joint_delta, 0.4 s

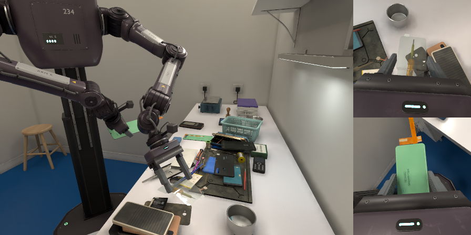R joints 65 1 -115 88 -36 14 -97, 183 184 887, -55 48 -68, 82 18 -54, 72. L joints 50 41 -88 81 -19 -50 -68, 601 230 846, 62 18 -76, 27 -96 -1, 72. Torso joints 851. Camera 1027 4 1214, -84 44 -32, 48 88 -3

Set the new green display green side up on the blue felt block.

R500500500500500500500483 L497469505476443467492499
